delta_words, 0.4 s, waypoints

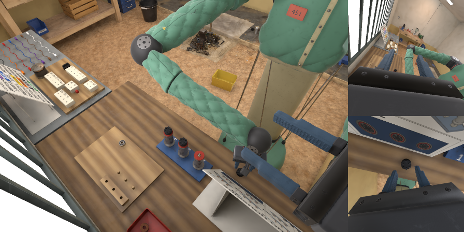R 243 820 362, 0 100 1, -97 0 24, 46. L 114 252 151, -65 10 75, 71 -26 65, 60. Base. Camera 888, -4 79 61, 100 5 0

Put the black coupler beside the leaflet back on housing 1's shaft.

R down 52 away 2 ccw 1 L left 1 away 1 tipaway 0
